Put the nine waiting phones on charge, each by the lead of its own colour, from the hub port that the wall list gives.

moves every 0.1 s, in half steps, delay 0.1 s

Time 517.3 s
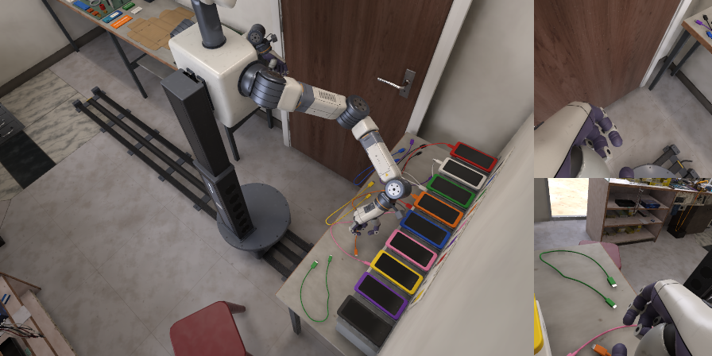C557 R561803378500593462400499498013t517528607i518566608m506544574r490541566l479539560e555735470 L486771562494574433424453455014t517474606i517433608m507457574r490460566l479461560e396763582

R500586500e481532468
R499570502
R499538502
R499514502
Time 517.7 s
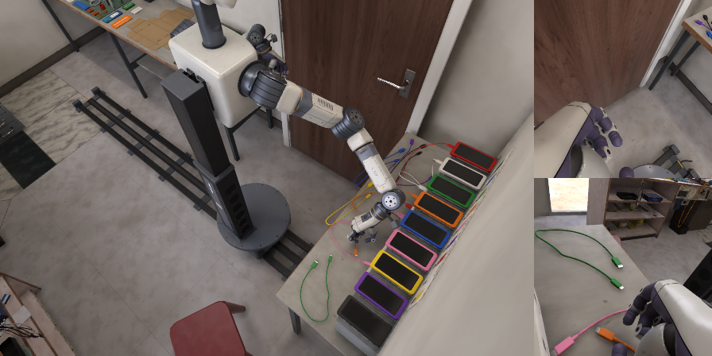C557 R561820378500593462400500498013t517528607i518566608m506544574r490541566l479539560e551742464 L486771562494574433424453455014t517474606i517433608m507457574r490460566l479461560e396763582

hold
R500498500
R498502496
R488524489
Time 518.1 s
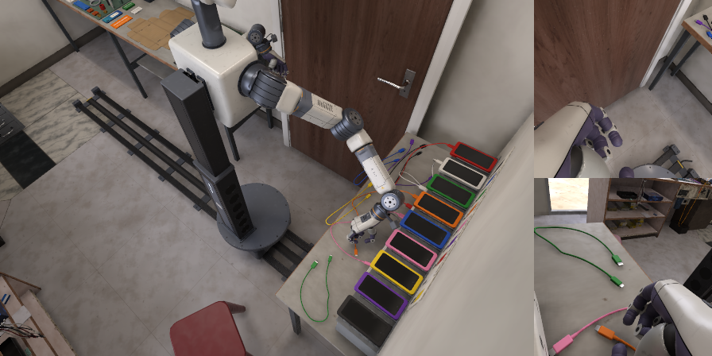C557 R561820378501593462400500498013t517528607i518566608m506544574r490541566l479539560e550743463 L486771562494574433424453455014t517474606i517433608m507457574r490460566l479461560e397763582

R479548481502498501500
R479554481
R485546487500498500500
R493536496
